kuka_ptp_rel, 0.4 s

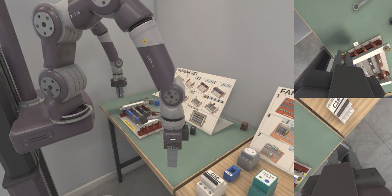R joints 45 11 49 96 0 25 -5, 295 -421 989, 0 0 -100, -64 -77 0, 36. L joints 6 21 36 103 0 21 42, 396 222 978, 0 0 -100, 75 -67 0, 13. Torso joints 814. Base. Camera 33 -725 1361, 48 79 -38, 84 -53 -6

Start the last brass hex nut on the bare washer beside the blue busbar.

R: PTP_REL {A1 -0.10, A2 -0.05, A3 0.01, A4 0.05, A5 -0.06, A6 -0.02, A7 0.15}
L: PTP_REL {A1 -3.16, A2 -0.90, A3 1.26, A4 1.88, A5 0.06, A6 -2.20, A7 12.08}
L: GRIP(0.0)
SET_base({forward 0.2, left 0.3, turn_left -0.02})
